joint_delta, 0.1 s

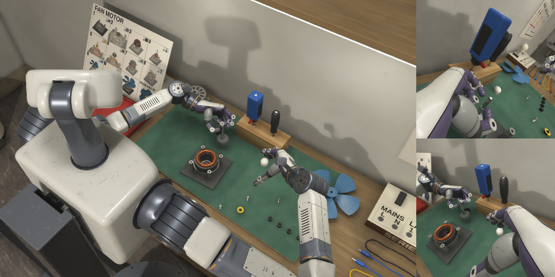R joints 16 65 -29 112 101 -44 11, 457 -201 983, -24 66 -71, 94 34 0, 96, tips 15 -12 123, 21 106 124, 4 106 125, -13 107 122, -28 104 102. L joints 30 16 -27 68 94 -64 -6, 558 11 902, -45 -79 -42, -87 49 0, 11, tips 17 -28 107, 18 -65 108, 6 -44 74, -10 -40 66, -21 -39 60. Torso joints 766. Base. Camera -198 -523 2085, 47 38 -80, 60 -80 -2

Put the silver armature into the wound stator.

Rt500500500i500500500m500500500r500500500l500500500 L500500500500500500500493t500495500i500505500m500500500r500500500l500500500 B500500500
